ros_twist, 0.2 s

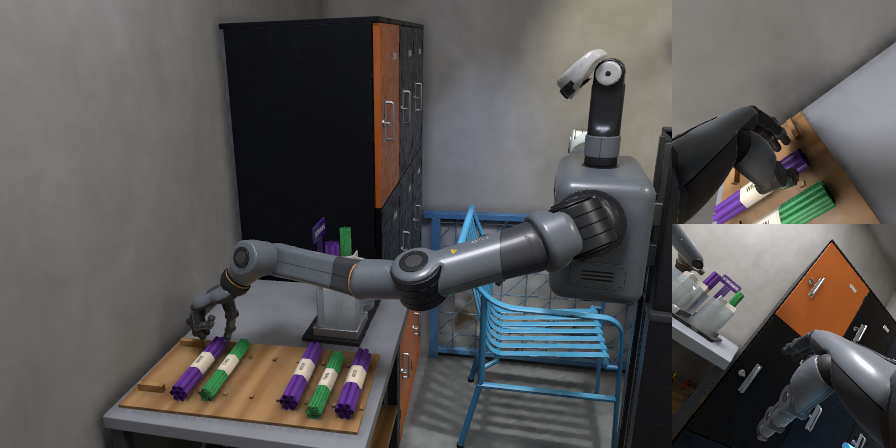R 292 -271 62, 78 1 -62, 62 0 78, 96, tips 17 -13 122, 29 106 123, 6 107 125, -18 107 121. L 811 293 60, 4 0 -100, -99 -14 -4, 37, tips 16 -20 123, 26 -73 125, 6 -74 124, -13 -40 66. Base. Camera 137 1256 663, 35 -89 -30, -93 -35 -4

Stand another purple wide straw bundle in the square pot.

right_twist: {linear: {x: 0.000, y: 0.000, z: 0.000}, angular: {x: 0.00, y: 0.00, z: 0.00}}
right_gripper: {position: 0.096}
right_thumb: {thumb_x: 0.000, thumb_y: 0.000, thumb_z: 0.000}
right_index: {index_x: 0.000, index_y: 0.000, index_z: 0.000}
right_middle: {middle_x: 0.000, middle_y: 0.000, middle_z: 0.000}
right_ring: {ring_x: 0.000, ring_y: 0.000, ring_z: 0.000}
left_twist: {linear: {x: -0.001, y: 0.001, z: -0.087}, angular: {x: 0.00, y: 0.00, z: 0.00}}
left_gripper: {position: 0.040}
left_thumb: {thumb_x: 0.000, thumb_y: 0.000, thumb_z: 0.000}
left_index: {index_x: 0.000, index_y: 0.000, index_z: 0.000}
left_middle: {middle_x: 0.000, middle_y: 0.000, middle_z: 0.000}
left_ring: {ring_x: 0.000, ring_y: 0.000, ring_z: 0.000}
cmd_vel: {linear: {x: 0.000, y: 0.000}, angular: {z: 0.00}}
